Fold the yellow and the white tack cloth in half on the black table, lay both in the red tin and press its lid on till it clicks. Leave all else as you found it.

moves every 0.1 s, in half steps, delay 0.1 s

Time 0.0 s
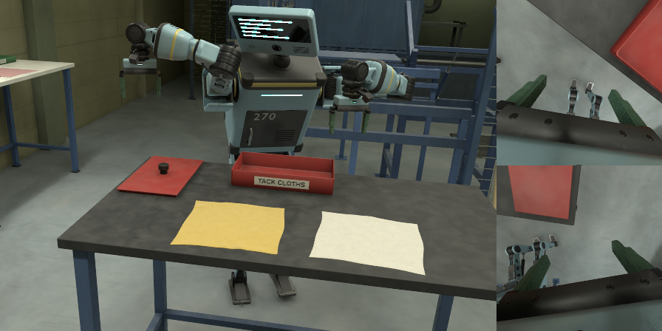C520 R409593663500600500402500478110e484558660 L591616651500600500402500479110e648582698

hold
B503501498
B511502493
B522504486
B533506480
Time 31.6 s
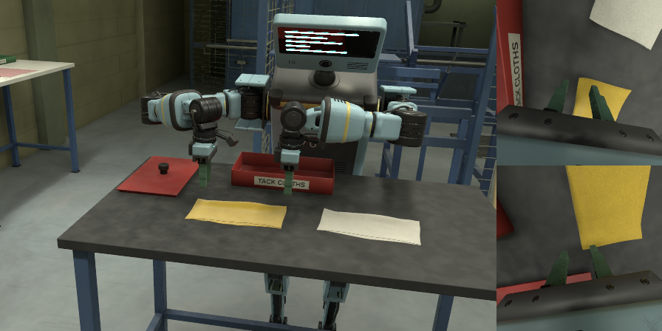C520 R473635570501600500486500401038e428595631 L532635562501600500486500401040e610584561

L502500500500500502500
R502500498 L502500500
hold
hold
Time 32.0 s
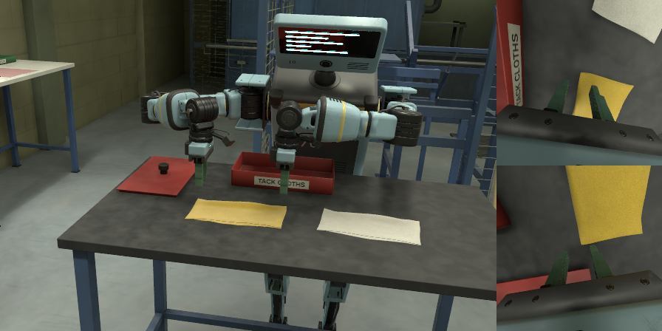C520 R472634570500600501486501401038e428595632 L531635562500600500486500401037e608584561

hold
hold
R500530488498498498500 L500530490500498500500
R501556480 L499558482500496500500
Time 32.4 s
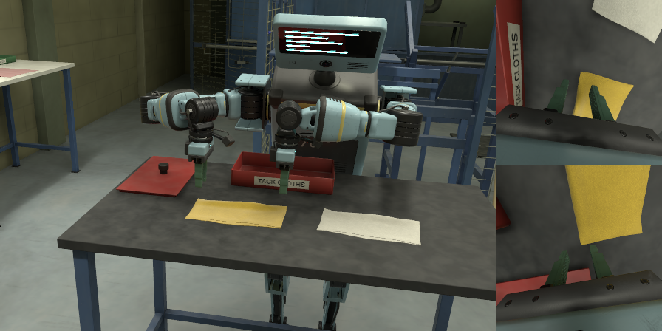C520 R472635570500600500486500401038e428595631 L531635562500600500486500401037e608584561

R499558482 L498560486
R501540492 L499540494
R500528500 L500528500
R500522502 L502522500
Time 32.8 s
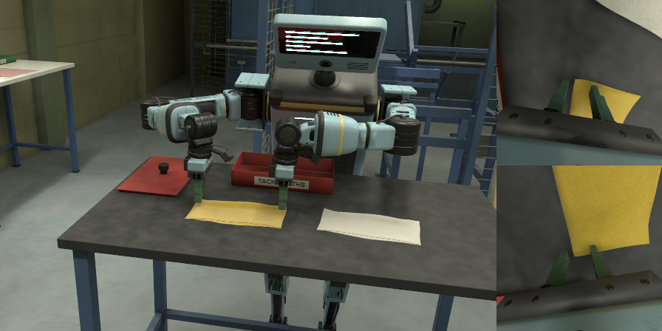C520 R472646567501600500487500401038e428599631 L530646559500600500488500401037e608590561

R500512500 L500514500
hold
hold
hold
R500508498502500500493 L500506498502500500493
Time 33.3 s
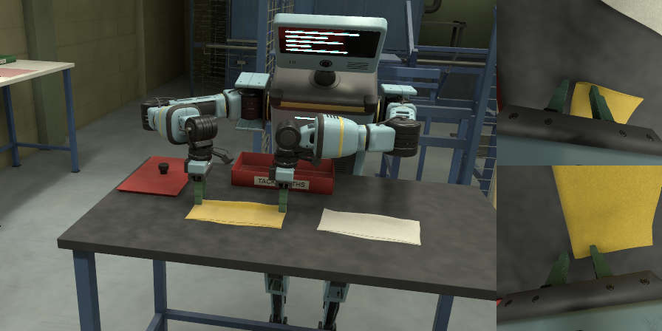C520 R472647567500600499487499401038e428599631 L530648560500600499488499401037e608591561

L499506496
R499506496502500500488 L499508496502502500493
R500506498 L499506496
R500506498502498500490 L500506498502500500490
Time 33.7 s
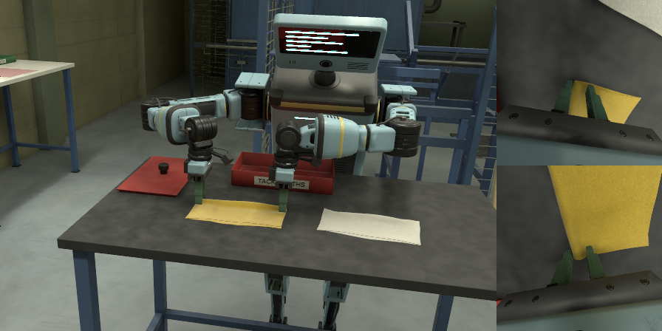C520 R472647566500600499486499401025e428599631 L530648559499600499487499401025e608591561

R499506496502500500490 L499508496502500500490
R499508494502500500492 L499508494502500500493
R499506492 L499508492
R497508492502500500497 L500508490500498498496
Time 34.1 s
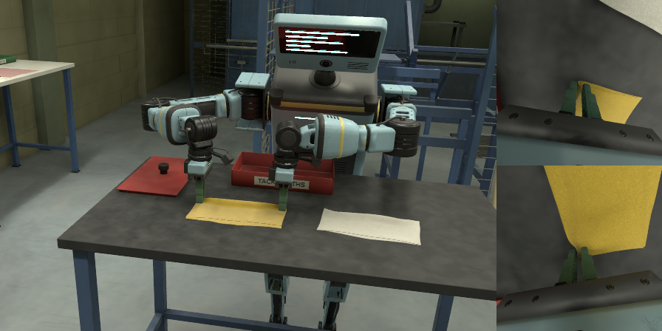C520 R472647566501600499487499401008e429600630 L530648559499600500487500401011e608591561

L500506490
R497506496500500502500
R497508494 L500510488
R497508494
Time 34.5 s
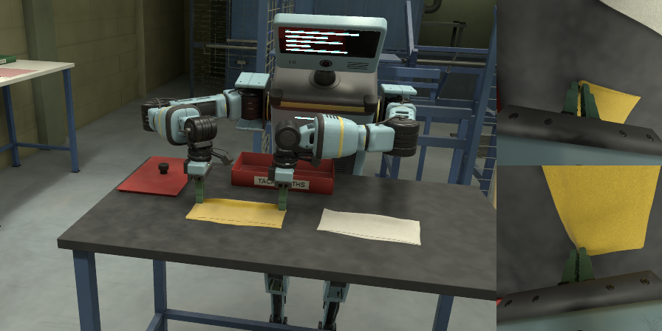C520 R472647565500600499487499401003e429600629 L530647558500600500487500401007e608591561

hold
hold
R497506494500500500500 L503506495500500500495
hold
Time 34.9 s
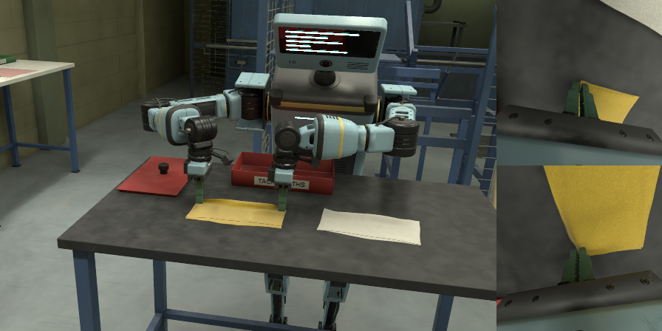C520 R472647565500600500487500401004e429600629 L530647557500600500487500401004e607591561

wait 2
R497504496 L502504498
R497500496 L504500497
R497496496 L504494497
R497488496 L501486496
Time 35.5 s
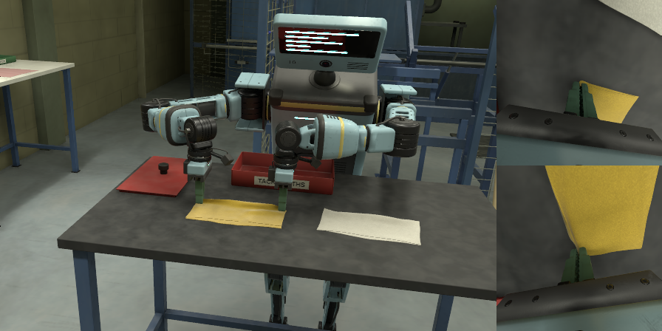C520 R471647565501600500487500401003e429600629 L530647557499600500487500401003e608591561

R499466494 L501466492
R498444490 L500446490
R498428486 L498430488
R498420486 L498418488
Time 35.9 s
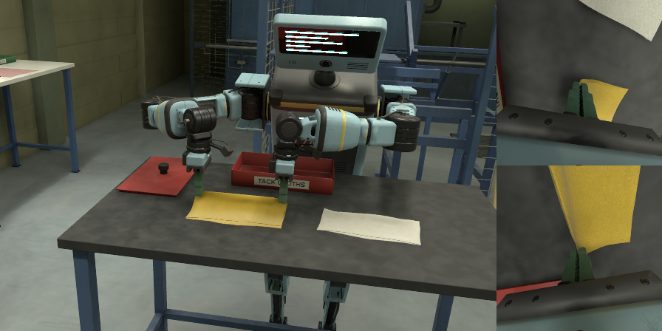C520 R471638563501600499487499401003e429598627 L530639555500600500488500401003e608588561

R498408488e511462478 L498406488
R500398490e511442480 L498396490
R505392493502500500500 L505394493502500500500
R515398495506502499500e523416480 L515400493506502499500e499436516
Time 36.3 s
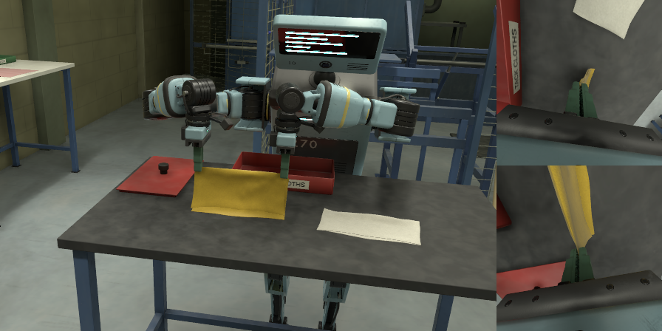C520 R471618560501600500487500401003e432589623 L529618553500600500488500401003e606578563

R544434499518502499500e536408470 L544434495518504497500e523450506
R571470502528504497500e547424456 L570470497528504495500e548468496
R577494501530504497500e549446453 L577494498530504495500e552478494
R563498502524504498500e542462461 L562496498526502496500e542486497
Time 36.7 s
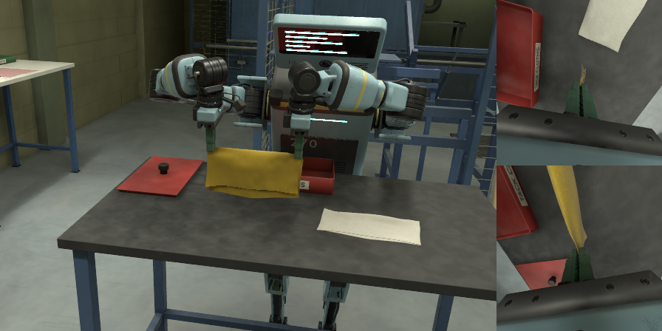C520 R482605560502599514486515402003e439573616 L540606552502599514486515402003e610568565

R533500505514502498500e525482478 L535498502515502495500
R511500502506500499500e509494492
Re502500498 L500500500
hold
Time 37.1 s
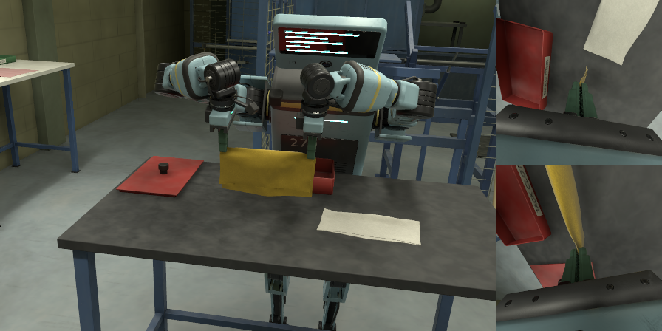C520 R488605561503597523485524404003e445567611 L546606552505597523485524404003e616566564

hold
hold
hold
hold
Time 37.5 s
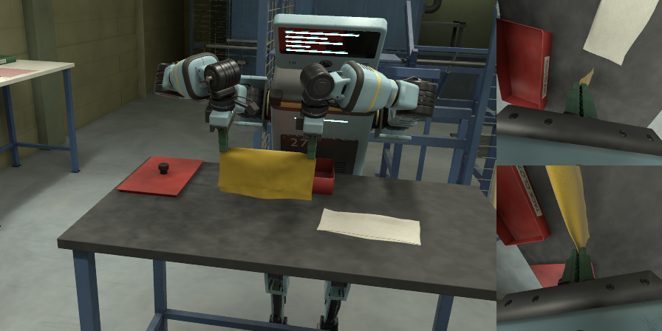C520 R488605561503597523485524404003e445568611 L547606552505597523485524404003e616566564

B499500500
B491503500
B477507500
B462511500
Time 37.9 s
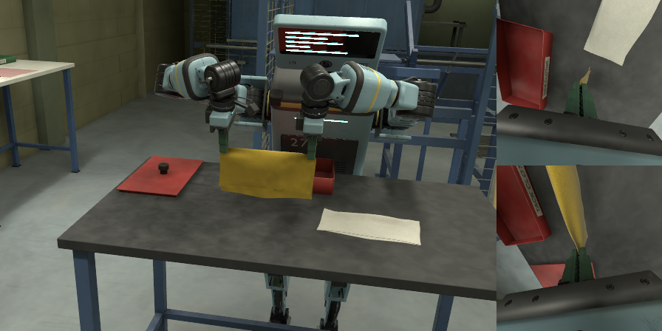C520 R489606562504597524485524404003e445568612 L547606553505597524485524404003e617566565

B452514500
B450515500
B456513500
B468510500
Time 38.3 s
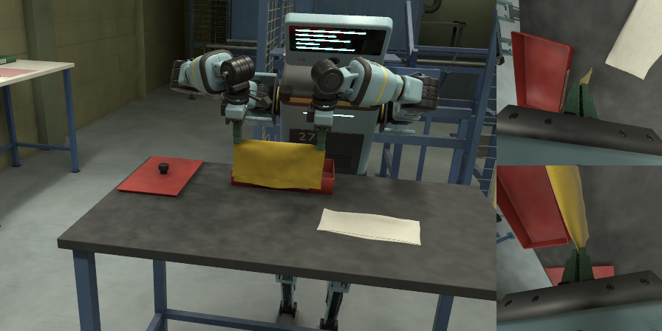C520 R499605582503597523485523404003e454568629 L557605573505597523485523404003e625566583

B484505500
hold
hold
hold
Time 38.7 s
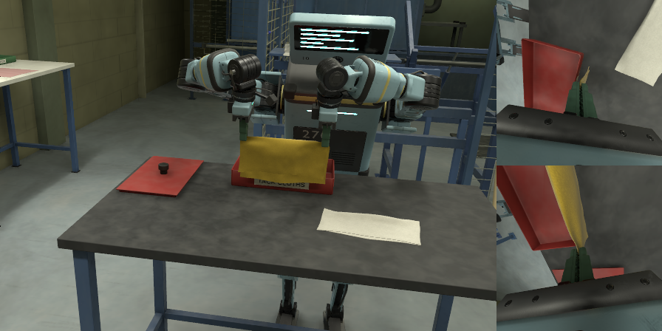C520 R501605588503597523485523404003e458568638 L560606579505597523485524404003e629566591

hold
hold
hold
hold
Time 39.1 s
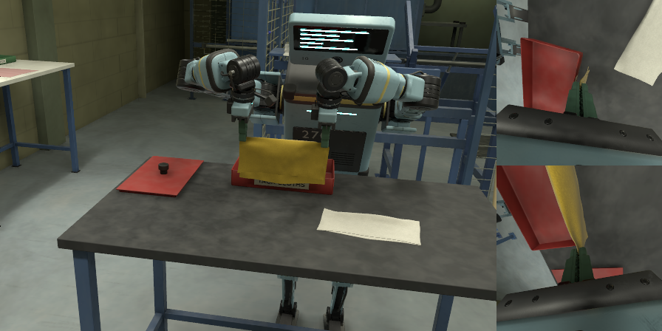C520 R501605587503597523485524404003e458568637 L560606578505597523485524404003e629566591

hold
hold
hold
hold
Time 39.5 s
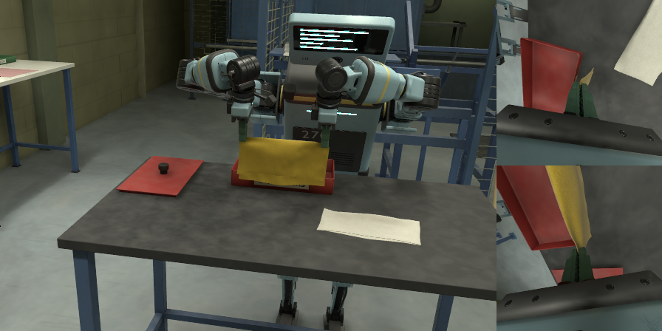C520 R501605587503597523485524404003e458568637 L560606578505597523485524404003e629566591

hold
hold
hold
hold
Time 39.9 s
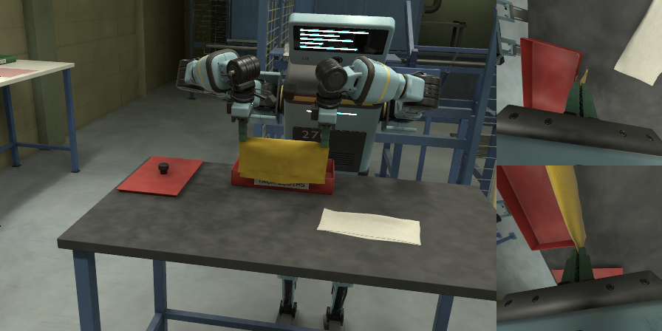C520 R501605587503597523485524404003e458568638 L559606578505597523485524404003e629566591

hold
hold
hold
hold
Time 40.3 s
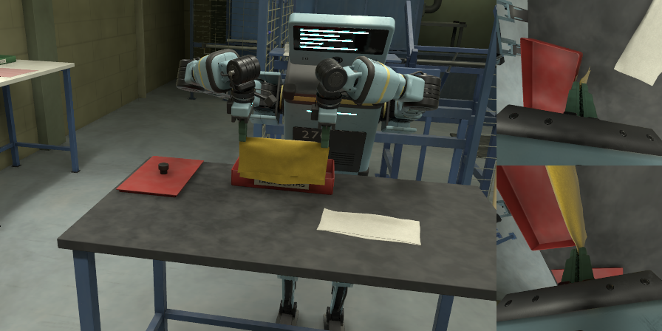C520 R501605587503597523485524404003e458568638 L559606578505597523485524404003e629566591

hold
hold
hold
hold
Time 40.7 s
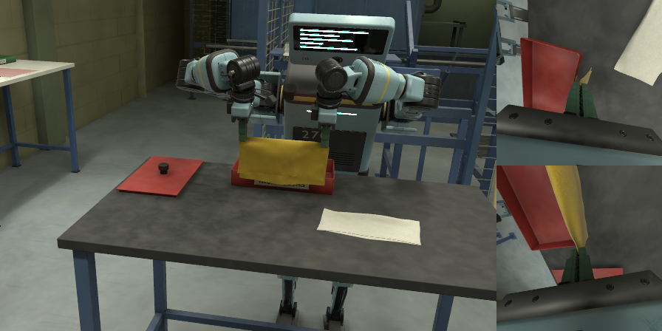C520 R501605587503597523485524404003e458568638 L559606578505597523485524404003e629566591

hold
hold
hold
R503520518502500500500 L503520516502500500500
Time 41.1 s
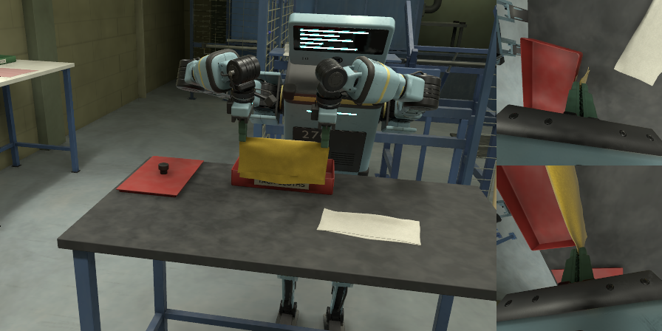C520 R501605587503597523485524404003e458568638 L559606578505597523485524404003e629566591

R508542539504500499500 L506540534504500501500
R510556559504500499500 L509556553504500501500
R511560569504500497500 L511560567504498501500
R513558579e466522540 L513558577
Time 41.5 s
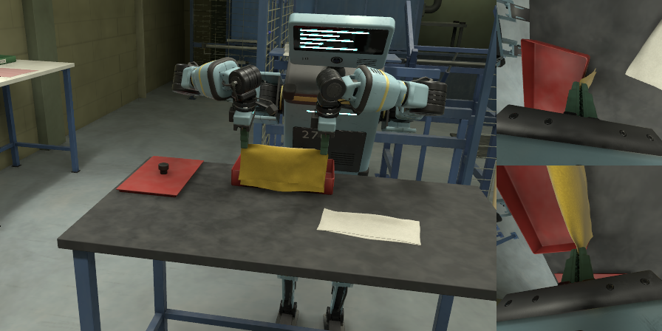C520 R503614597504597525485526405003e454571641 L561615587504597525485526405003e633569589

R514552583 L513552581502500500500
R513542581 L511542581
R511536577 L511536577
R510534573 L510534571e508504499
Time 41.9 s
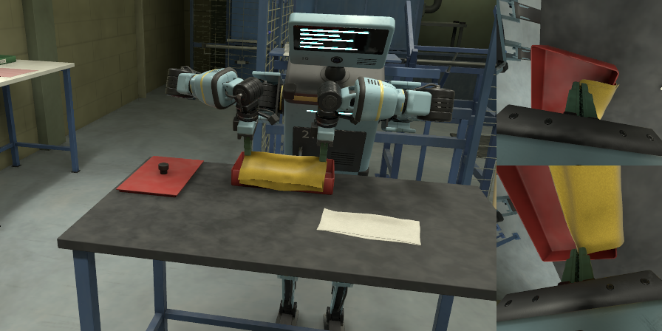C520 R506625614504597526485526405003e447576650 L564625604504596526485526405003e639574587

R511536567 L511536567
R509542557 L509542557
R508550547e489516520 L508548547
R506556534e492514513 L504556534
